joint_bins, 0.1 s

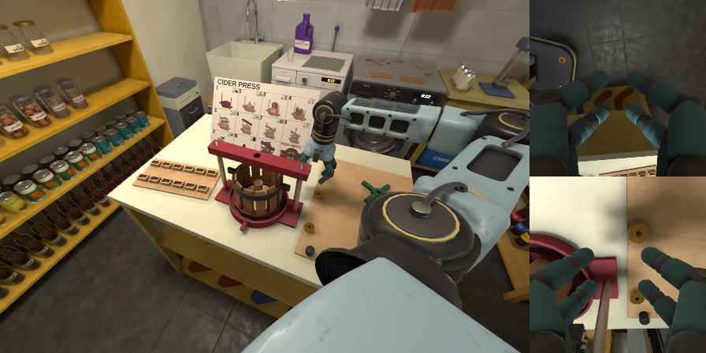R joints 76 107 -84 115 -89 81 -13, 325 -490 964, 1 1 -100, -94 -35 -1, 43, tips 18 -30 131, 19 29 131, -19 29 131, -19 -30 131. L joints 112 66 -99 77 -84 102 25, 498 448 1107, 0 0 -100, 97 24 0, 16, tips 19 16 131, 19 -16 131, -19 -15 131, -19 16 131. Torso joints 726. Base. Head -45 46. Camera 110 -57 1427, 49 -49 -72, -70 -71 0

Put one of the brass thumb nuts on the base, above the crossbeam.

123 128 121 127 124 118 118 97 128 128 128 128 128 128 128 128 128 128 128 128 128 128 128 128 128 128 128 36 128 128 128 128 128 128 128 128 128 128 128 128 128 128 128 128 128 128
